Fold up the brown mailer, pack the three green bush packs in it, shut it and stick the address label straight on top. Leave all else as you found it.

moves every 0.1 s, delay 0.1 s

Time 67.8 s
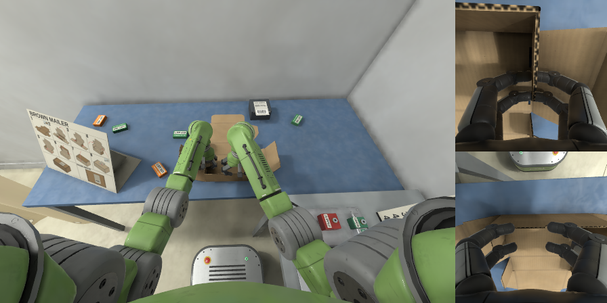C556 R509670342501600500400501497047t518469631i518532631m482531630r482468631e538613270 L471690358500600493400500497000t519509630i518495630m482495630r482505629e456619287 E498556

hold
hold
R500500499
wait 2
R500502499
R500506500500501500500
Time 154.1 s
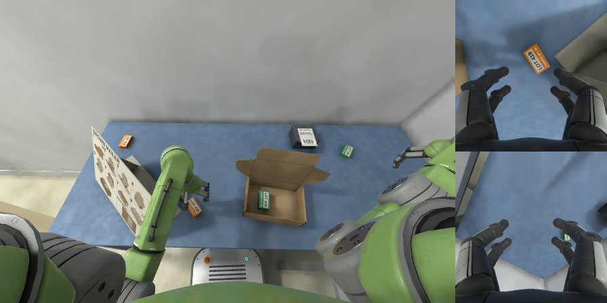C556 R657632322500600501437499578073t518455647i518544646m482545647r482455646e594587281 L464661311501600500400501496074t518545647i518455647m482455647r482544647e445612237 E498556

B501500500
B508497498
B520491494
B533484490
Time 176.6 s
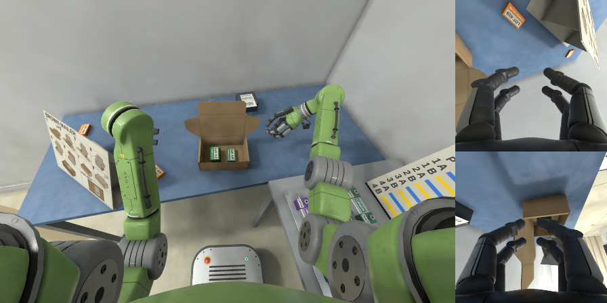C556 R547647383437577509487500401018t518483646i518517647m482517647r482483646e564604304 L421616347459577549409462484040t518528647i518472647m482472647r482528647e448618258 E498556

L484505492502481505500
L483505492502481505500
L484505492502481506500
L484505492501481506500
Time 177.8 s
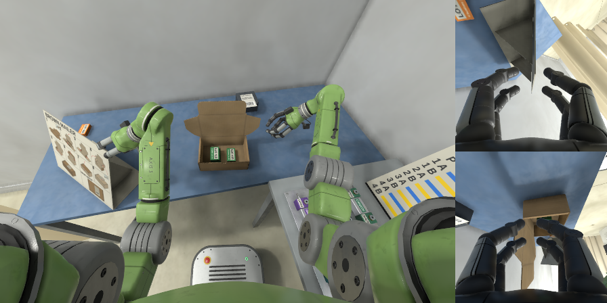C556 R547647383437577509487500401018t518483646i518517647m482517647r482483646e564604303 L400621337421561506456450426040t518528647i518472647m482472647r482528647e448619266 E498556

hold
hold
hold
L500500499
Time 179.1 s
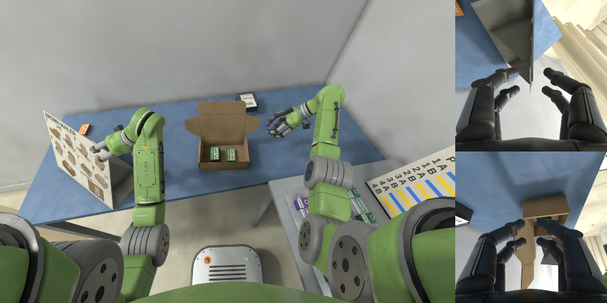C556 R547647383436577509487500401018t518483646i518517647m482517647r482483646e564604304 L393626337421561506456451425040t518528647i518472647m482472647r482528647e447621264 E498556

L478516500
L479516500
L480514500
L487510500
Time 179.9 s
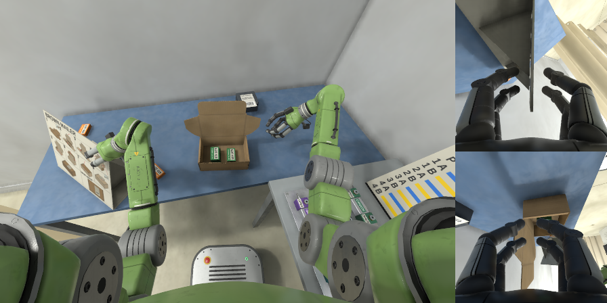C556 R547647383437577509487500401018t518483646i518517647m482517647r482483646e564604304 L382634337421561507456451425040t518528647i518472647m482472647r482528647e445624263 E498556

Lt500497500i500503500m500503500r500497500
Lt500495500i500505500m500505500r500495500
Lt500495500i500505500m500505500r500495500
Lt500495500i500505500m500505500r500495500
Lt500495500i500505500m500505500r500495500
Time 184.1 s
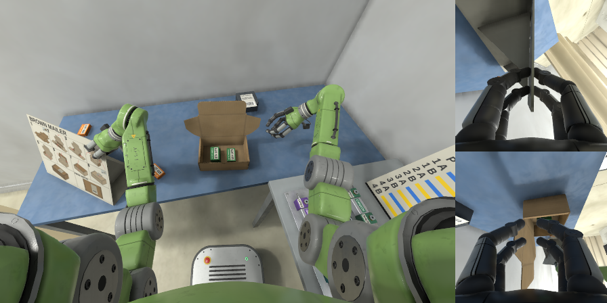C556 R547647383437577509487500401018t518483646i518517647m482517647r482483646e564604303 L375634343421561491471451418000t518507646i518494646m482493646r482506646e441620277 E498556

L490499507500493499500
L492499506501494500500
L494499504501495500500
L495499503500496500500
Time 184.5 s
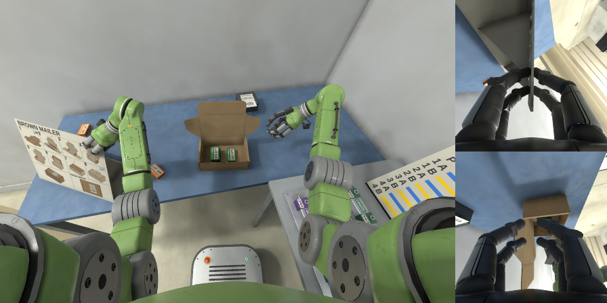C556 R547647383437577509487500401018t518483646i518517647m482517647r482483646e564604303 L371634346423562483479451416000t518507646i518494646m482493646r482506646e438616285 E498556

L496499503500497500500t500486493m500522488r500480489
L497499502500497500500
hold
hold
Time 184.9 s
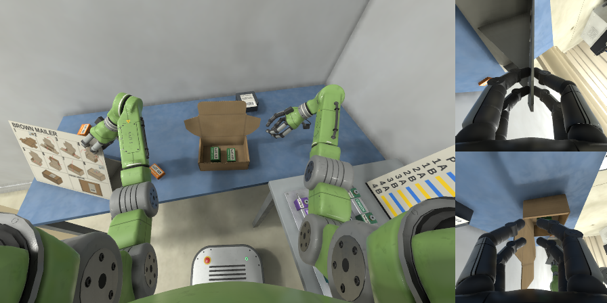C556 R547647383437577509487500401018t518483646i518517647m482517647r482483646e564604303 L369634348424561479483450415000t518507646i518494646m482493646r482506646e436614288 E498556

L500499498501500500500
hold
hold
L500499499
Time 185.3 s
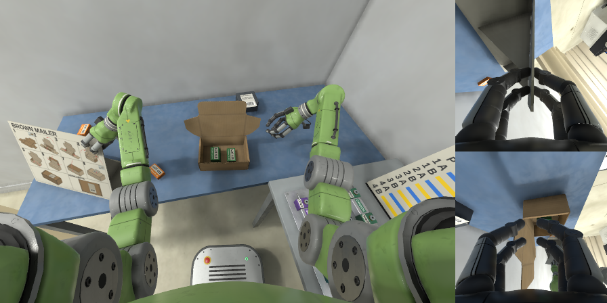C556 R547647383437577509487500401018t518483646i518517647m482517647r482483646e564604303 L369634348424562479484451414000t518507646i518494646m482493646r482506646e436614288 E498556

hold
hold
L500498499
hold
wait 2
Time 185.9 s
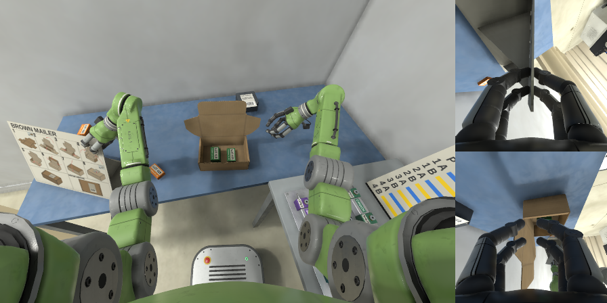C556 R547647383437577509487500401018t518483646i518517647m482517647r482483646e564604303 L369634348424562479484451414000t518507646i518494646m482493646r482506646e436614288 E498556

Lt500493497i500511495m500511495r500489495
Lt500499500i500501500m500501500r500499500
Lt500501500i500499500m500499500r500501500
Lt500501500i500499500m500499500r500502500
Lt500502499i500498499m500499499r500502499
Lt500503499i500498499m500498499r500503499
Lt500509500i500490499m500491499r500509500
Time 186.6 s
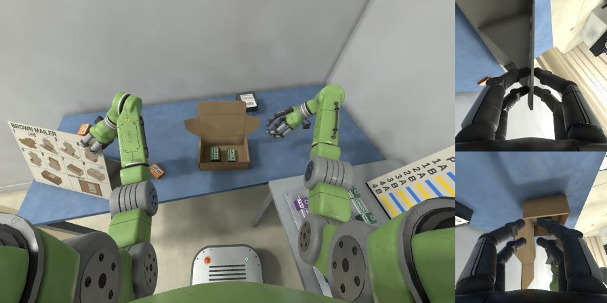C556 R547647383437577509487500401018t518483646i518517647m482517647r482483646e564604303 L369634348424562479484451414003t518510646i518491647m482490647r482509646e436614289 E498556

Li500491500m500490500r500509501
Lm500493501
Lr500504500
hold
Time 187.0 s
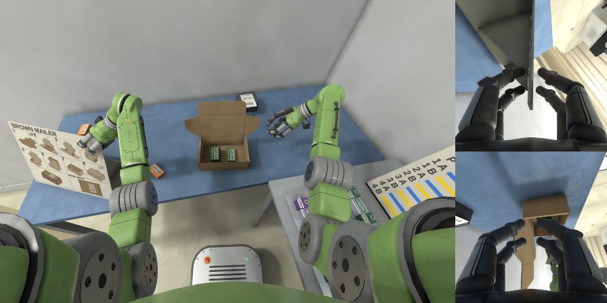C556 R547647383437577509487500401018t518483646i518517647m482517647r482483646e564604303 L369634348424562479484451414020t518518647i518482646m482481647r482517647e436614289 E498556

Lr500501500
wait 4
L510492502
L526479506
L539468510500501500500
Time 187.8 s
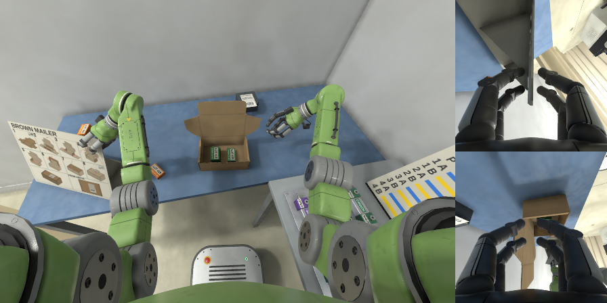C556 R547647383437577509487500401018t518483646i518517647m482517647r482483646e564604303 L374630350424562479484451414021t518518647i518482646m482481647r482519647e438612290 E498556

L544465510500502500500
L541470508499506498500
L533480505499512496500
L525489502499517495500
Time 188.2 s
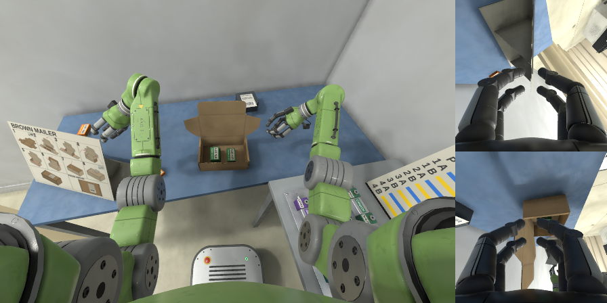C556 R547648383436577508487500401018t518483646i518517647m482517647r482483646e564604303 L388619353424563484477451416021t518518647i518482646m482481647r482519647e442608291 E498556

L520494500499519494500
L518495499499519494500
L517496499499518495500
L518496500499518495500
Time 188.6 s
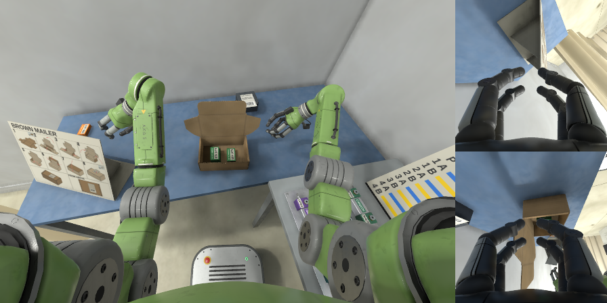C556 R547647383436577509487500401018t518483646i518517647m482517647r482483646e564604303 L397617355427568504452453426021t518518647i518482646m482481647r482519647e446610285 E498556

L517496500499519495500
L517496500499519495500
L517495500499519494500
L517495500499519494500
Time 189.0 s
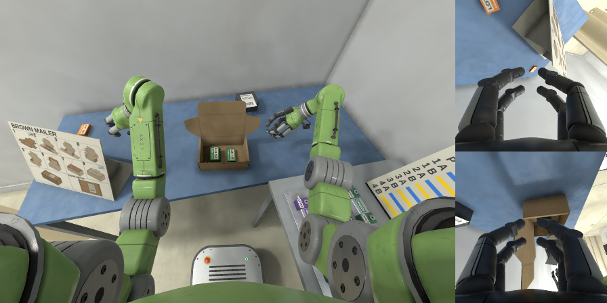C556 R547647383436577508487500401018t518483646i518517647m482517647r482483646e564604303 L405615356435573522431456443021t518518647i518482646m482481647r482519647e447612278 E498556

L516496500499518495500
L516496500499518495500
L516496500499519494500
L516496500500519494500
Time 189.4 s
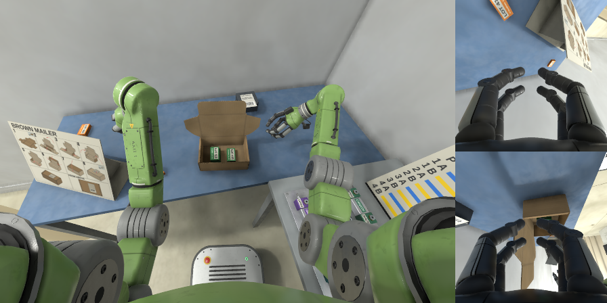C556 R547647383436577509487500401018t518483646i518517647m482517647r482483646e564604303 L412614357449578536415461464021t518518647i518482646m482481647r482519647e447613274 E498556

L516496500500519495500
L516496500499519495500
L517496501499519494500
L517497502499519494500
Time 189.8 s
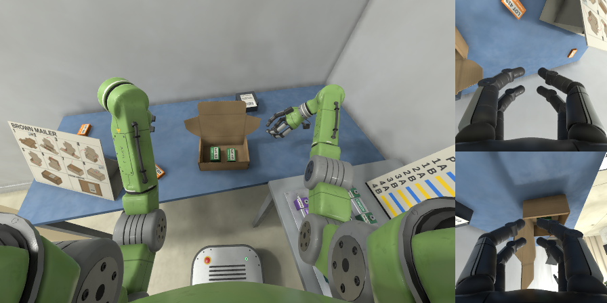C556 R547647383436577509487500401018t518483646i518517647m482517647r482483646e564604304 L420612358466581547406467490021t518518647i518482646m482481647r482519647e446613271 E498556

L516497503499519494500
L516499504499519495500
L516500506499519495500
L516501507499519494500
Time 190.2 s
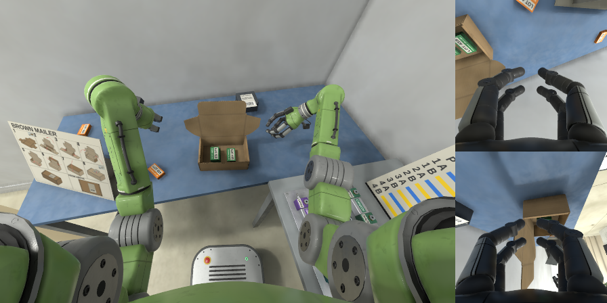C556 R547647383436577509487500401018t518483646i518517647m482517647r482483646e564604304 L428612360486584553405474516021t518518647i518482646m482481647r482519647e444611270 E498556

L515500507499519494500
L516500507500519494500
L516501507500519495500
L516501507500519495500
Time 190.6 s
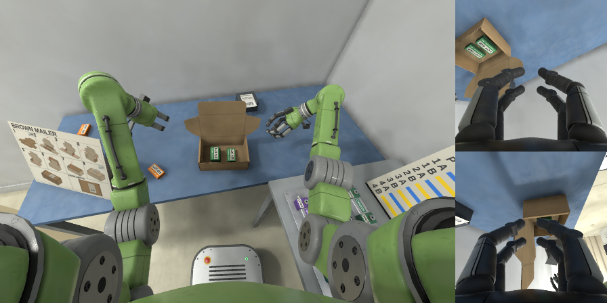C556 R547647383437577509487500401018t518483646i518517647m482517647r482483646e564604303 L435612363508585552411482542021t518518647i518482646m482481647r482519647e442609272 E498556

L516501507499519495500
L516501508499519494500
L516501508500519494500
L516501508500519494500
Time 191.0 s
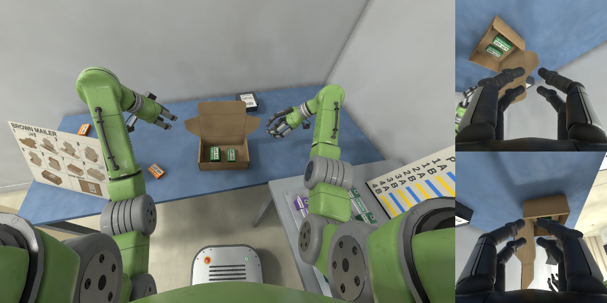C556 R547647383437577509487500401018t518483646i518517647m482517647r482483646e564604303 L443613367528584546425489565021t518518647i518482646m482481647r482519647e440606277 E498556

L516501508499519495500
L516500508499519495500
L517500508500518495500
L517501508500518494500
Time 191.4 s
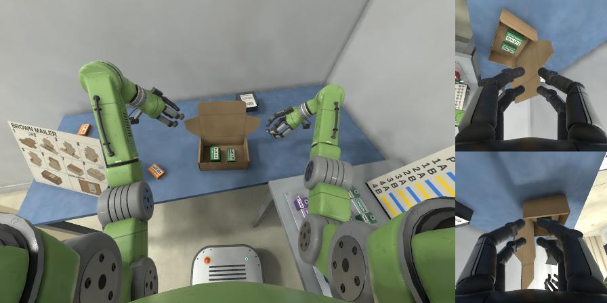C556 R547647383437577509487500401018t518483646i518517647m482517647r482483646e564604303 L450614370545582535445495583021t518518647i518482646m482481647r482519647e438602283 E498556

L517501508500519494500
L516501508500519495500
L516501508500518495500
L513500506499514496500
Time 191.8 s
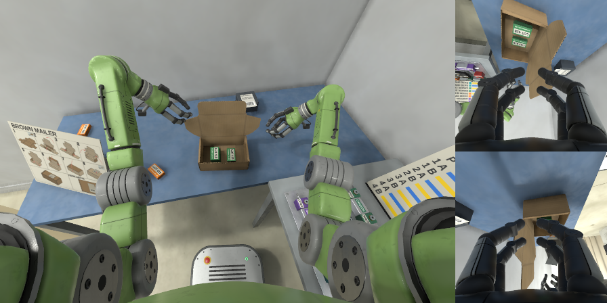C556 R547647383437577509487500401018t518483646i518517647m482517647r482483646e564604303 L458614374559578520469499595021t518518647i518482646m482481647r482519647e437598291 E498556

L507499502500507498500
hold
hold
L499499498500500500500
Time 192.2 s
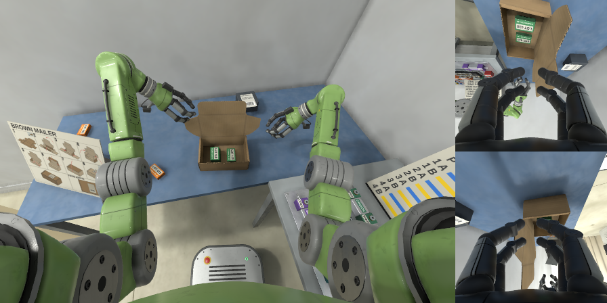C556 R547647382437577509487500401018t518483646i518517647m482517647r482483646e564604303 L461614375563577514479500598021t518518647i518482646m482481647r482519647e437595296 E498556

hold
hold
R498501510500498504500 L514489511500504495500t500499500i500501500m500501499r500499500
R496502521500496508500 L529479523501509491500
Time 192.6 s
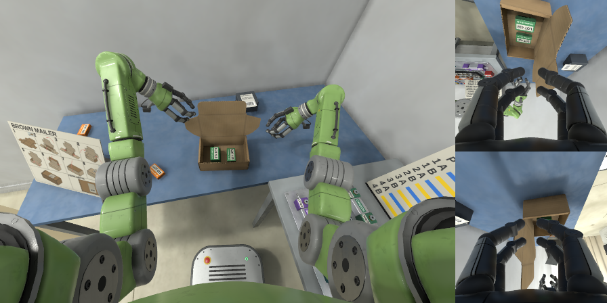C556 R547647383436577508487500401018t518483646i518517647m482517647r482483646e564604303 L461614375563576513479500598021t518518647i518482646m482481647r482519647e437595296 E498556

R497502528501495509500 L538476530501511489500m500501500
R498503527501496509500 L539481530501510489500
R498500516501498506500 L541493528501507492500
L539506523501503496500
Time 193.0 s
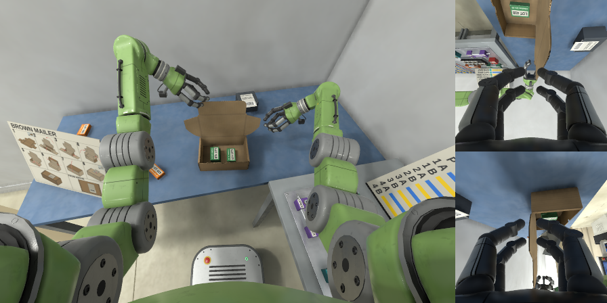C556 R545649393426567503494498400018t518483647i518517647m482517647r482483646e568596316 L476606387575566503494502600019t518517647i518483646m482482647r482518647e438586309 E498556

R499497497 L526514511
L511516501
L503518498
L502517499
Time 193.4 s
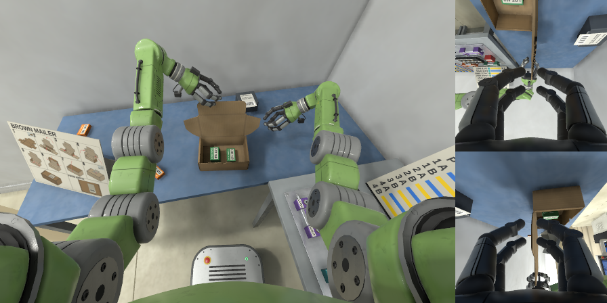C556 R545648394426567504494499400018t518483647i518517647m482517647r482483646e568595318 L486612392576565502496502600019t518517647i518483646m482482647r482518647e443587315 E498556

L501511499
L500504499
hold
hold
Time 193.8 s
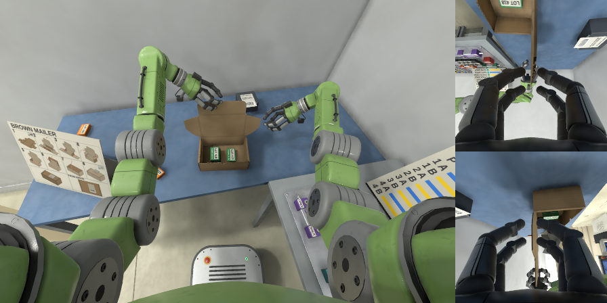C556 R545649394426567504494499400018t518483646i518517647m482517647r482483646e568595317 L486616392576564502496502600019t518517647i518483646m482482647r482518647e443590314 E498556

hold
hold
R499498497 L499499498
L499499498
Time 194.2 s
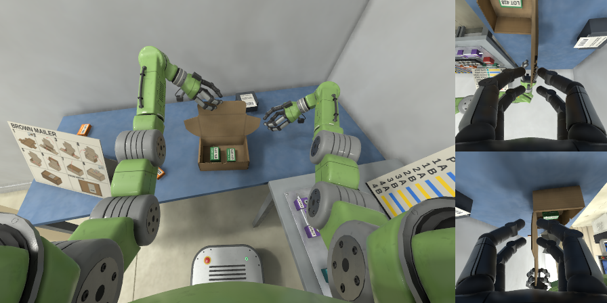C556 R545648394426567504494499400018t518483647i518517647m482517647r482483646e568595318 L486616392576565502496501600019t518517647i518483646m482482647r482518647e443590315 E498556

hold
hold
L499499498t500495500i500504500m500506500r500495500
hold
Lt500495500i500504500m500506500r500495500
